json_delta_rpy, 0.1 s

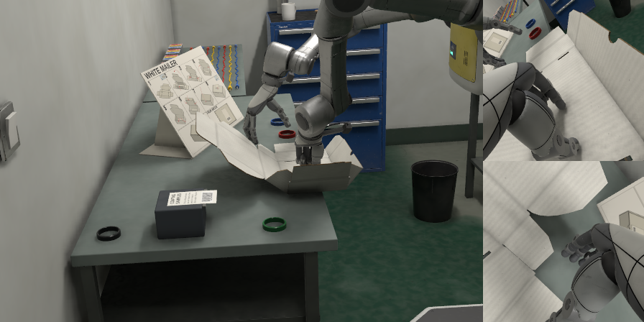R 625 -221 942, -31 -9 -95, 93 18 -32, 96, tips 10 -5 134, 25 107 135, 7 108 135, -11 108 131. L 524 43 899, 0 0 -100, -9 100 0, 30, tips 13 -19 134, 16 -82 135, 7 -47 81, -11 -44 71. Base. Camera 686 1708 1580, 2 -94 -35, -100 1 -6

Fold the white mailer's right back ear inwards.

{"right": {"position": {"x": -1.0, "y": 6.2, "z": -4.2}, "rotation": {"roll": 1.4, "pitch": 0.0, "yaw": -0.5}}, "left": {"grip": 0.33}}
